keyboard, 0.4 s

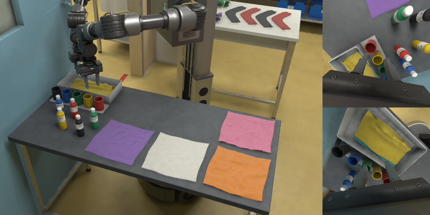R -414 970 1595, 0 100 0, 87 0 49, 46. L -338 970 1461, 0 100 0, -87 0 -49, 46. Base. Camera 1142, 1 61 80, 100 -1 0

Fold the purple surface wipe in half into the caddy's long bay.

R> d1 r1 s1 L> f1 s1 B 19 2 12.0
